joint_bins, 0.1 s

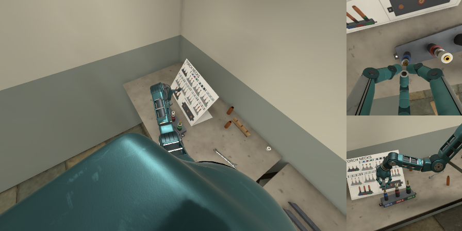R joints -64 34 77 -24 -71 -149, 373 477 148, 10 6 -99, -84 -53 -12, 11, tips 0 -15 152, 12 7 152, -11 6 152. Torso joints 787. Base. Camera 73 52 817, 34 40 -85, 76 -65 0

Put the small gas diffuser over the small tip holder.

128 128 128 129 127 128 0 128 128 128 128 128 128 128 128 128 128 128 128 128
